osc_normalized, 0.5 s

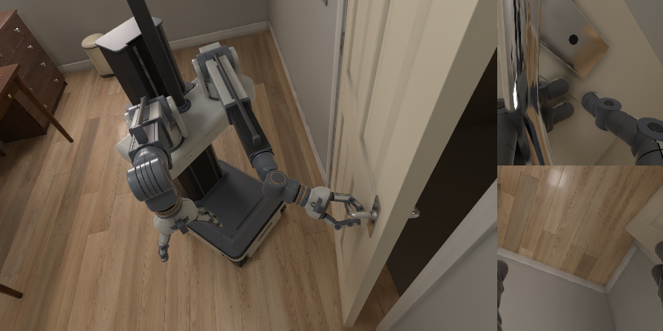R 502 -428 1067, 1 0 -100, 31 95 0, 126, tips 0 -75 146, 12 74 147, -12 74 147. L 781 -95 933, 91 27 -30, -2 -72 -70, 8, tips 0 10 144, 12 -17 147, -12 -13 147. Camera 894 -535 1730, -48 42 -77, 78 60 -15

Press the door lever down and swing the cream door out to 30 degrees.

[0.000, -0.001, 0.000, 0.000, 0.000, 0.000, -1.00, 0.000, 0.000, 0.000, 0.000, 0.000, 0.000, 0.000, 0.000, 0.000, -0.018, 0.023, 0.012, 0.063, 0.046, -0.009, 1.00, 0.000, 0.000, 0.000, 0.000, 0.054, -0.011, 0.000, 0.021, -0.004]
